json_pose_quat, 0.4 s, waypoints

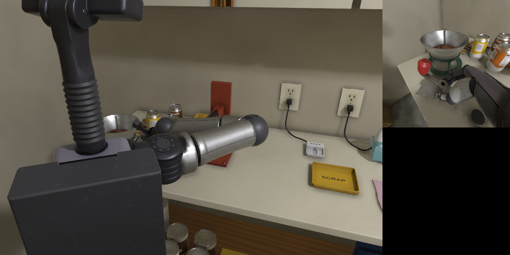R 434 -107 88, 2 70 -71, 97 -19 -16, 14, tips 13 24 104, 21 51 106, 5 51 105, -9 36 47. Base. Camera -572 -48 671, 86 -25 -44, -28 -96 -2
{"arm": {"position": [0.434, -0.107, 0.088], "rotation": [0.294, -0.732, -0.565, -0.241], "gripper": 0.014, "thumb": [0.013, 0.024, 0.104], "index": [0.021, 0.051, 0.106], "middle": [0.005, 0.051, 0.105], "ring": [-0.009, 0.036, 0.047]}, "base": [0.000, 0.000, 0.000]}

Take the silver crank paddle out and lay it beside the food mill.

{"arm": {"position": [0.434, -0.108, 0.083], "rotation": [0.293, -0.731, -0.566, -0.244], "gripper": 0.000, "thumb": [0.014, 0.042, 0.099], "index": [0.018, 0.040, 0.102], "middle": [0.005, 0.044, 0.102]}}
